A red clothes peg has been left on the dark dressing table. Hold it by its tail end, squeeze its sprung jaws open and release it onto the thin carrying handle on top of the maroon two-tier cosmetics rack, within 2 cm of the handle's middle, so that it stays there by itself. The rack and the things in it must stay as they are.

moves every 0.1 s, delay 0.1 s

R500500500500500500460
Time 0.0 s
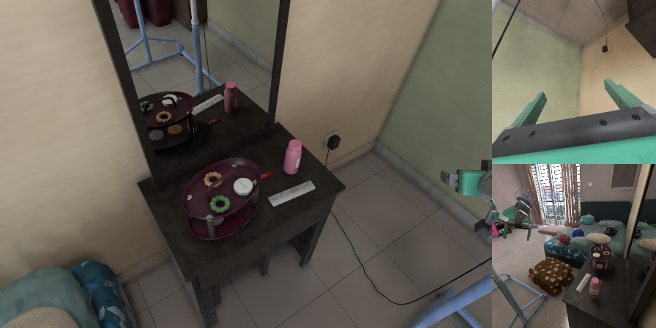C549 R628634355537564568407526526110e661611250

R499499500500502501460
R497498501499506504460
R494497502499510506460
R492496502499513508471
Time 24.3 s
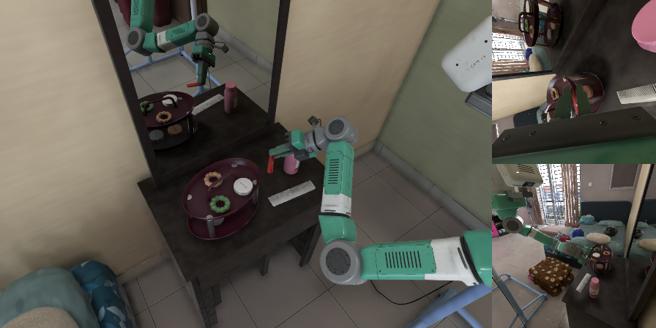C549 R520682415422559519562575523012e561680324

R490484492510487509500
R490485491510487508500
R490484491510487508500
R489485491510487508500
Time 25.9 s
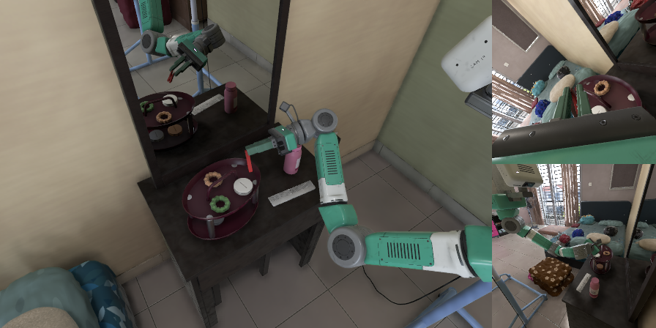C549 R499661398407518469481548586012e569683337

R485498491510487508500
R485498491510487508500e500491515
R485499491510487508500e501490517
R486502493511487508500
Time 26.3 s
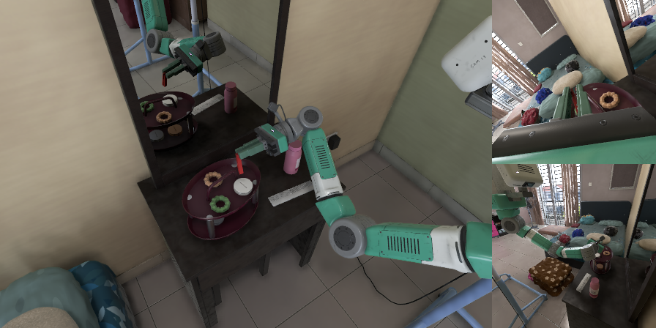C549 R493660393413513453458531586012e570680343

R485503493511487508500
R485503495510487508500
R486504496510487508500
R488504497509489506500
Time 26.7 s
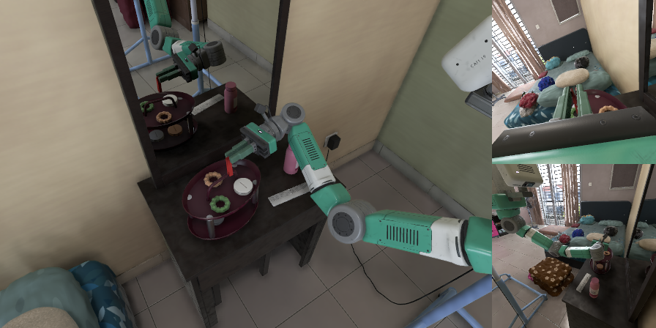C549 R486661390422511438439511578012e569673351

R491504498507492505500
R495503499504495503500
hold
hold
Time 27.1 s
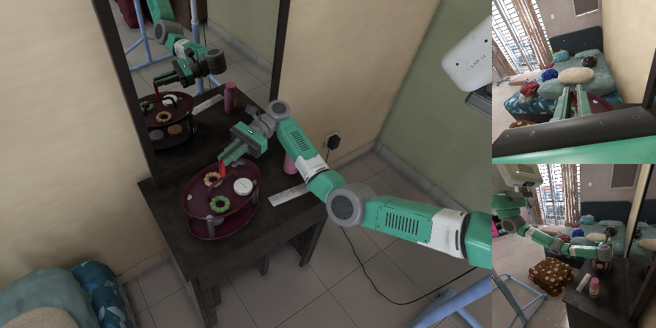C549 R482662390430512429429498570012e567665357

hold
R499500500
hold
R500501500500501500497
R499503501498501499497
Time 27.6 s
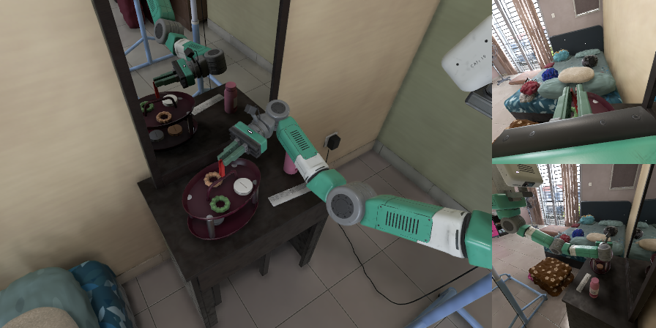C549 R482662390430513429429498570012e567665357

R499503501498500498497
R499501502499500499497
R500500501
hold
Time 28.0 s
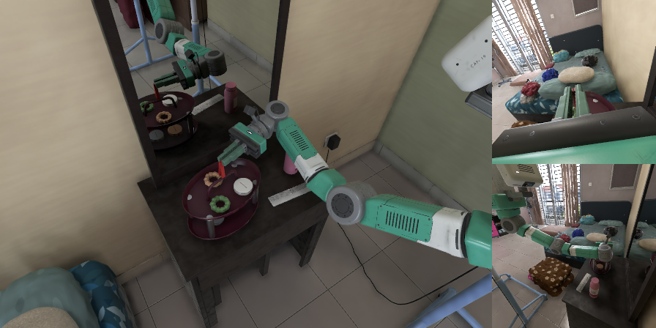C549 R482663390430512430429501571008e567665357

hold
R500500500500500500497
hold
hold
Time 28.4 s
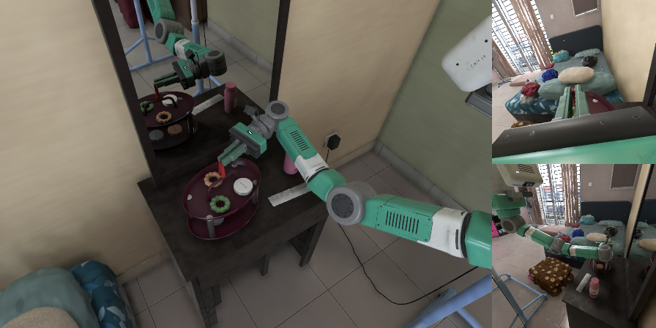C549 R482663390430512430429501571007e567665357

R500502500
R500504500499500500500
R501505500
R501505500
R500505500
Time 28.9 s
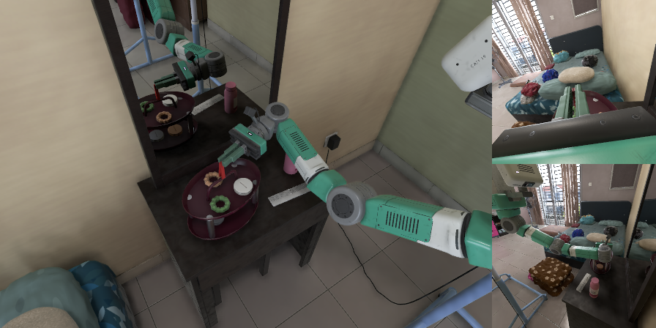C549 R482665390430511430429501571007e568665357

R500506500
R500506500
R500506499
hold
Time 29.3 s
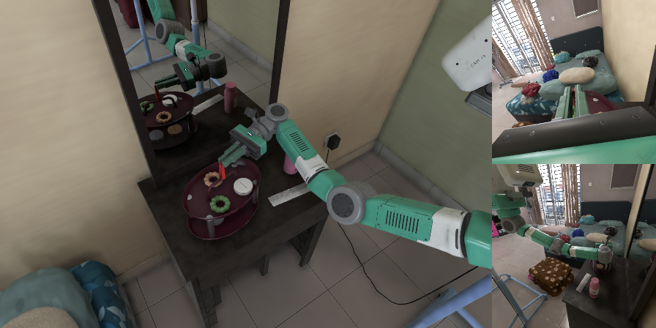C549 R482665390430510429429501570007e568665358

hold
R500506499501501499529
hold
hold
hold
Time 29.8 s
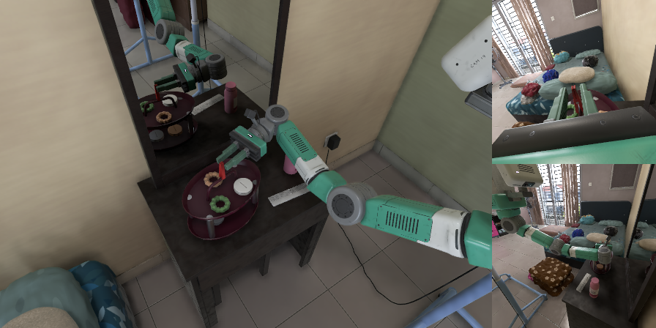C549 R482667390430511430429502571035e568666357

R501494503
R506485506
R512476512
R517469517e505491515
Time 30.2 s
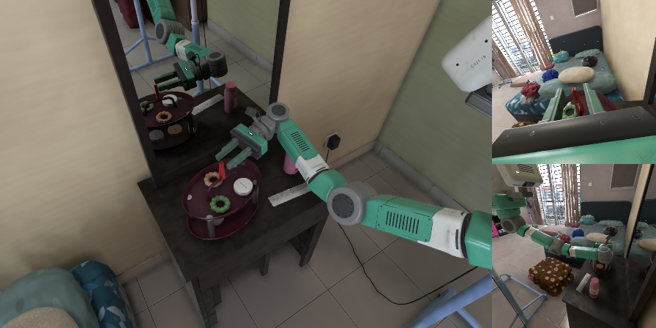C549 R483664391430511430429501571036e568665358

R518470519e511491519
R517476517e512492519
R512485512e509494513
R505493505
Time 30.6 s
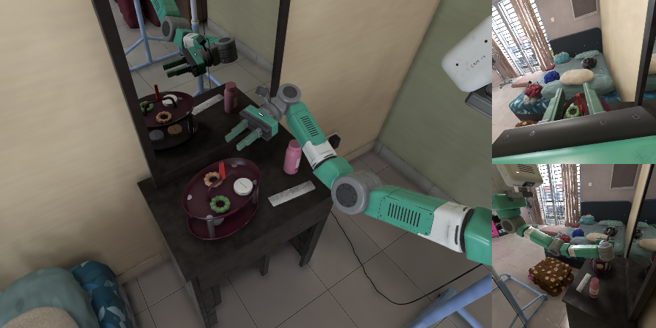C549 R490652398430512430430501571036e572662364

R501498501
hold
hold
hold
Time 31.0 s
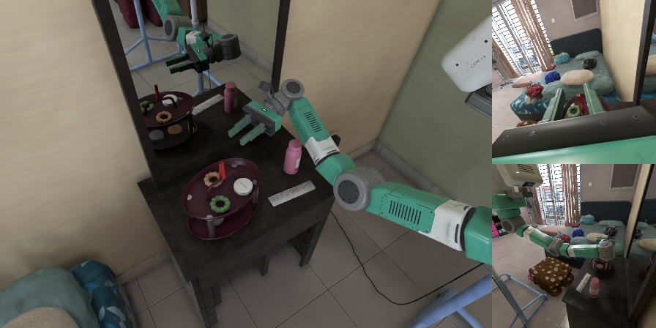C549 R492650400430511430430501571036e573661366

hold
hold
hold
hold
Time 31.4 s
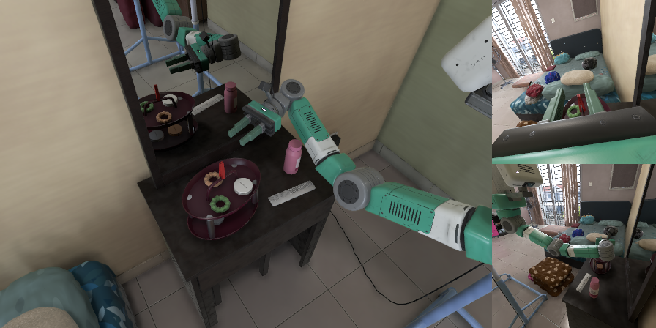C549 R492650400430511430430501571036e573661366

hold
hold
hold
hold
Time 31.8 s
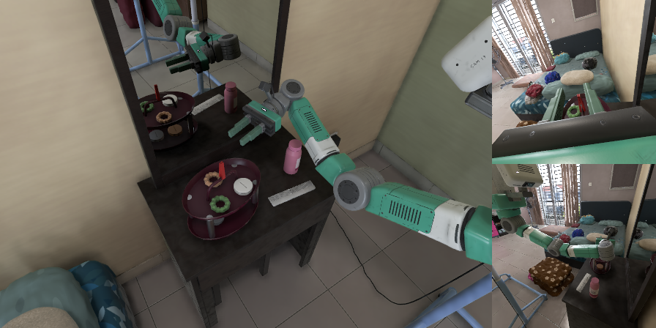C549 R492650400430511430430501571036e573661366

done
